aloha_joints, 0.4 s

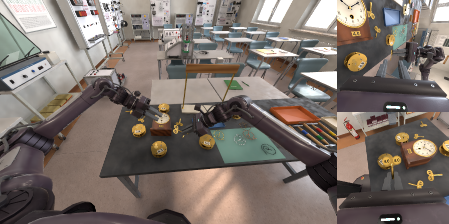R joints 70 33 -70 87 -66 16 -132, 508 23 148, -10 70 -70, 99 8 -6, 6. L joints 51 60 -40 96 -72 30 -50, 511 163 224, 7 -84 -53, 5 -53 85, 30. Torso joints 712. Base. Camera 137 21 628, 71 17 -68, 23 -97 0
[0.894, 1.039, -0.699, 1.676, -1.258, 0.526, -0.870, 0.27, 1.221, 0.571, -1.227, 1.513, -1.159, 0.282, -2.297, 0.06, 0.712, 0.000, 0.000, 0.000]

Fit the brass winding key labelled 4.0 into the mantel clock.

[0.869, 0.944, -0.771, 1.694, -1.156, 0.418, -0.832, 0.27, 1.224, 0.514, -1.219, 1.405, -1.132, 0.376, -2.367, 0.00, 0.712, 0.000, 0.000, 0.000]
